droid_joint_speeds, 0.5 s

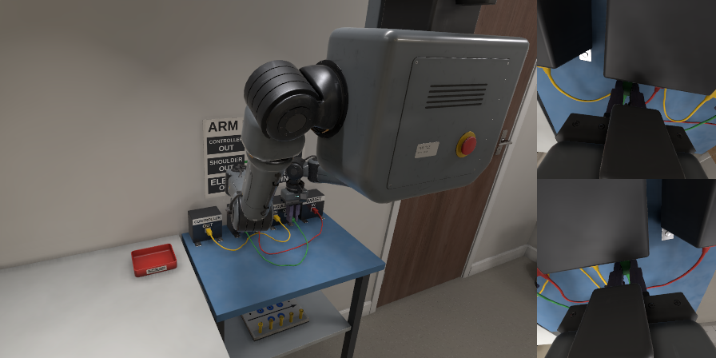R joints 25 -3 -14 60 -33 -85 46, 535 -98 52, 0 0 -100, 0 -100 0, 15. L joints 24 -3 -14 62 -30 -85 44, 535 103 52, 0 0 -100, 1 -100 0, 15. Torso joints 673. Base. Camera -455 511 723, 82 -41 -40, -43 -90 5

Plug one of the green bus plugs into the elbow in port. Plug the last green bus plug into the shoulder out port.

[0.05, 0.00, -0.01, -0.07, 0.02, 0.03, -0.01, 1.00, 0.04, 0.00, -0.01, -0.06, 0.01, 0.02, -0.01, 1.00, 0.000, 0.000, 0.000, 0.000]
